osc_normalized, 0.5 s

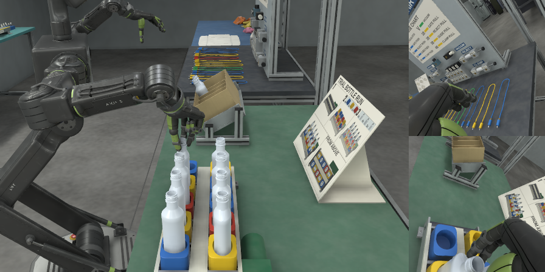R 324 -550 216, 0 5 -100, 68 73 3, 19, tips 15 29 125, 24 64 126, 6 62 125, -10 43 56, -22 42 51. L 373 413 337, 30 11 -95, -89 -32 -32, 96, tips 15 12 123, 21 -106 124, 4 -106 125, -13 -107 122, -28 -104 102. Base. Camera 158 -1523 654, 21 90 -39, 97 -23 -2

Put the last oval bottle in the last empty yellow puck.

[0.000, 0.000, 0.000, 0.000, 0.000, 0.000, 0.31, -0.001, -0.031, 0.001, -0.005, 0.038, -0.007, 0.000, 0.044, 0.000, 0.001, -0.018, 0.052, 0.003, -0.009, 0.035, 0.000, 0.000, 0.000, 0.000, 0.000, 0.000, -1.00, 0.000, 0.000, 0.000, 0.000, 0.000, 0.000, 0.000, 0.000, 0.000, 0.000, 0.000, 0.000, 0.000, 0.000, 0.000, 0.000, 0.000, 0.000]
